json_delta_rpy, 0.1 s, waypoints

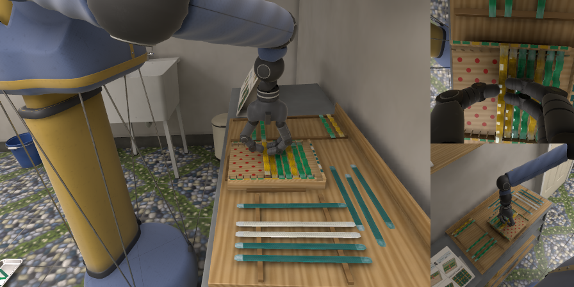R 638 -21 57, -6 10 -99, 97 25 -4, 7, tips 0 -16 159, 15 14 160, -15 14 160. Base. Camera 797 -789 499, -34 82 -46, 94 34 -9

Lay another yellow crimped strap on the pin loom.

{"arm": {"position": {"x": 0.6, "y": -1.1, "z": -4.6}, "rotation": {"roll": -0.1, "pitch": 0.1, "yaw": 0.0}, "grip": 0.00, "thumb": {"thumb_x": 0.0, "thumb_y": 5.8, "thumb_z": -3.7}, "index": {"index_x": 0.0, "index_y": -3.3, "index_z": -2.0}, "middle": {"middle_x": 0.0, "middle_y": -3.4, "middle_z": -2.1}}, "base": {"forward": 0.0, "left": -0.1, "turn_left": 0.0}}
